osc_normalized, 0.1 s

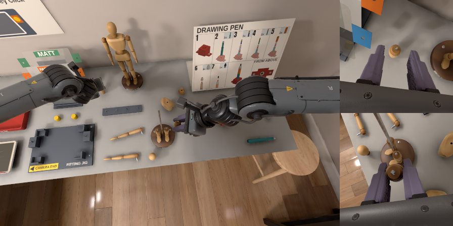R 385 -52 961, 13 55 -83, 97 -23 0, 24. L 629 281 895, 60 17 -78, 27 -96 -1, 38. Base. Camera 216 -6 1527, 36 -4 -93, -11 -99 0

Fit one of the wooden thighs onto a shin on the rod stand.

[0.010, 0.047, -0.007, 0.000, 0.000, 0.000, 1.00, 0.017, 0.003, -0.052, -0.007, 0.001, 0.000, 0.19, 0.000, 0.000, 0.000]
